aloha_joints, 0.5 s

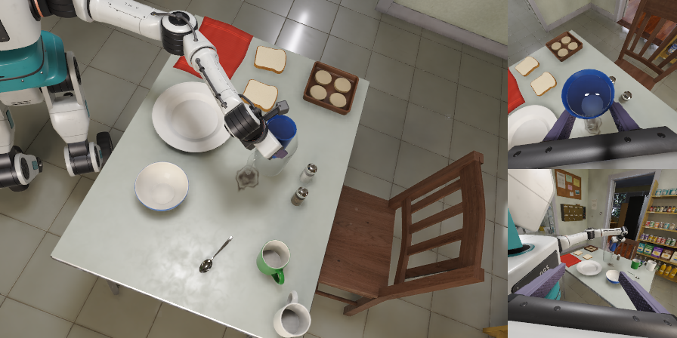R joints 57 33 -6 124 -62 86 -2, 309 -58 438, -7 95 -30, 100 5 -8, 128. L joints 97 57 -91 47 56 -100 -84, 481 697 204, -17 52 -84, 94 35 2, 68. Torso joints 289. Camera 943 345 1134, -38 26 -89, 28 95 16
[1.701, 0.992, -1.588, 0.815, 0.979, -1.741, -1.475, 0.53, 0.996, 0.572, -0.103, 2.161, -1.081, 1.500, -0.038, 1.00, 0.289]

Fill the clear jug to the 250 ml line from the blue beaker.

[1.699, 0.978, -1.589, 0.766, 0.969, -1.732, -1.487, 0.51, 0.994, 0.573, -0.101, 2.161, -1.080, 1.501, -0.038, 1.00, 0.289]
